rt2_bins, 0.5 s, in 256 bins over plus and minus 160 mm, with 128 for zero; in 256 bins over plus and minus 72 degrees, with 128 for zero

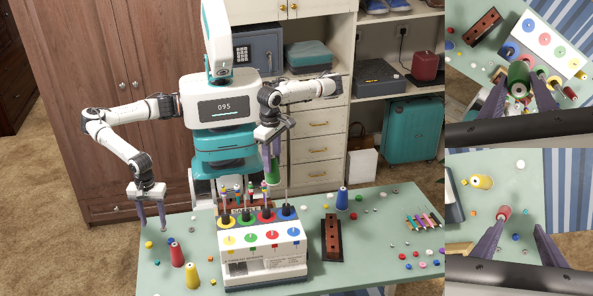R 465 -313 232, 1 0 -100, -27 -96 0, 61. L 464 123 412, 0 1 -100, 71 -71 -1, 44. Base. Camera 1663 -105 1270, -84 5 -54, 11 99 -9

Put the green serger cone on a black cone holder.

0 128 128 128 128 128 128 133 133 52 116 128 128 128 186 128 128 128
